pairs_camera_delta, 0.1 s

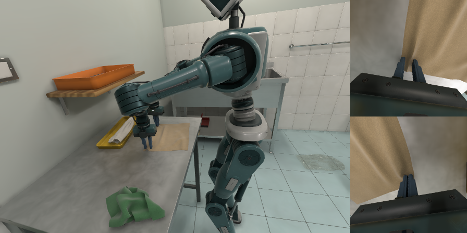R -120 49 1079, 10 90 42, -96 -3 29, 2. L -144 158 872, 10 90 43, 99 -5 -12, 20. Base. Camera 1330, -10 -90 -42

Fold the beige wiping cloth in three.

R: position x=+0 y=+0 z=+0 grip=-1 | L: position x=+4 y=+2 z=+0 rotation rx=-0.1 ry=+0.0 rz=-0.3 grip=-3
